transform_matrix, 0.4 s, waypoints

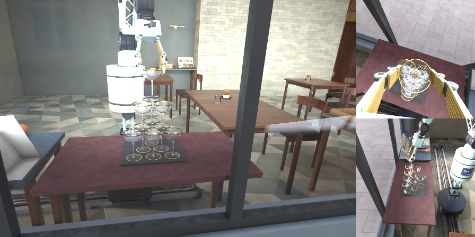R 160 -664 1223, 8 -38 -92, -98 -19 0, 97. Base. Camera 90 -1791 1340, 17 93 -31, 98 -17 3
matrix: 0.174 -0.982 0.076 0.160 -0.904 -0.190 -0.382 -0.664 0.390 -0.002 -0.921 1.223; gripper: 0.097
base: 0.000 0.000 0.000

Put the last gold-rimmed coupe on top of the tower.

matrix: 0.174 -0.982 0.076 0.160 -0.904 -0.190 -0.383 -0.664 0.390 -0.002 -0.921 1.210; gripper: 0.087
